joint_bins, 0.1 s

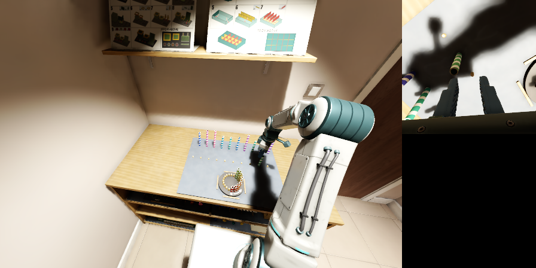R joints 17 35 12 99 -9 47 -64, 579 -80 939, 0 0 -100, -89 45 0, 29. Torso joints 531. Base. Camera 6 166 1550, 73 15 -66, 20 -98 0

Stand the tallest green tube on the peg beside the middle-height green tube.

130 132 129 123 128 130 125 66 128 128 128 128
